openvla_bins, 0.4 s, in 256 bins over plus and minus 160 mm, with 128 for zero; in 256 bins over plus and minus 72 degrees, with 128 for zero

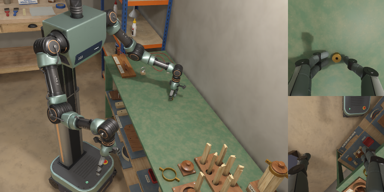R -175 323 1267, -9 78 62, 50 -51 70, 126, tips 0 -75 146, 12 74 147, -12 74 147. L 215 4 1978, -9 78 62, -44 53 -73, 36, tips 0 27 145, 12 -26 147, -12 -26 147. Base. Camera 1246, 9 -78 -62

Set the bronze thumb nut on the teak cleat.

128 128 128 128 128 128 255 128 128 128 128 128 128 128 128 128 127 133 133 128 128 128 73 128 128 128 128 128 128 128 128 128 128 128 128
